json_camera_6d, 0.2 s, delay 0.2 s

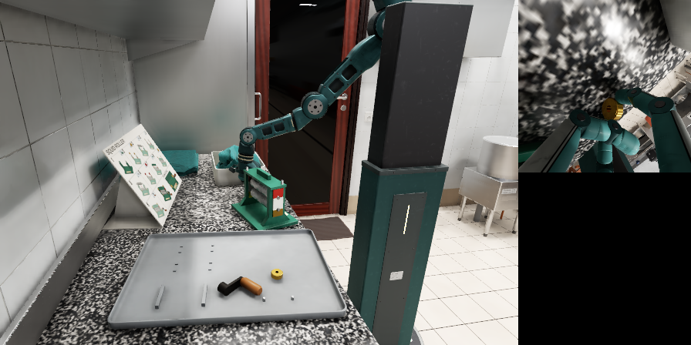R 12 76 1303, 46 75 48, 79 -59 16, 35, tips 0 29 106, 21 12 153, -21 12 152. Base. Camera 1358, 1 -94 -33
{"arm": {"position": [0.012, 0.076, 1.303], "rotation": [-0.403, -0.307, 0.862, 0.793, -0.588, 0.161], "gripper": 0.035, "thumb": [0.000, 0.029, 0.106], "index": [0.021, 0.012, 0.153], "middle": [-0.021, 0.012, 0.152]}, "base": [0.000, 0.000, 0.000]}

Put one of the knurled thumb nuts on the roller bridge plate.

{"arm": {"position": [0.012, 0.065, 1.299], "rotation": [-0.403, -0.307, 0.862, 0.793, -0.588, 0.161], "gripper": 0.033, "thumb": [0.000, 0.029, 0.106], "index": [0.018, 0.010, 0.151], "middle": [-0.021, 0.012, 0.153]}, "base": [0.000, 0.000, 0.000]}
